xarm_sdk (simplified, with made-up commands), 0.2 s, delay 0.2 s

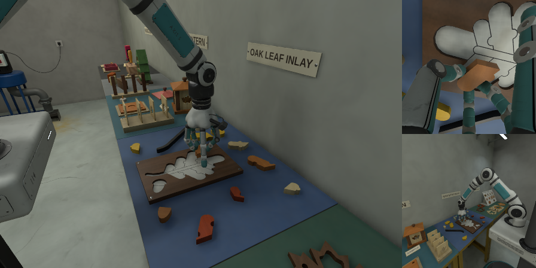R 585 113 46, 0 0 -100, -79 62 -1, 26, tips 0 -21 146, 100 -33 140, 12 17 147, -12 17 147, -99 -32 140. Base. Camera 330 -461 439, 35 80 -48, 92 -40 -1
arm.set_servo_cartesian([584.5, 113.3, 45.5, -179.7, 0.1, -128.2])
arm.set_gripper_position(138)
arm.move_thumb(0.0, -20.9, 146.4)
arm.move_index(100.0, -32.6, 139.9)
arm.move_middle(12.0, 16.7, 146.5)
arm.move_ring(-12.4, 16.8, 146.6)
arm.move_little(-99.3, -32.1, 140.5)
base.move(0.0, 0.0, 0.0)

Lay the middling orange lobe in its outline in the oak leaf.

arm.set_servo_cartesian([584.9, 113.9, 36.3, -179.8, 0.5, -127.7])
arm.set_gripper_position(57)
arm.move_thumb(0.0, -10.7, 141.2)
arm.move_index(99.8, -32.5, 140.4)
arm.move_middle(9.0, 8.9, 142.6)
arm.move_ring(-9.0, 8.2, 142.6)
arm.move_little(-98.9, -32.6, 140.9)
base.move(0.0, 0.1, 0.0)
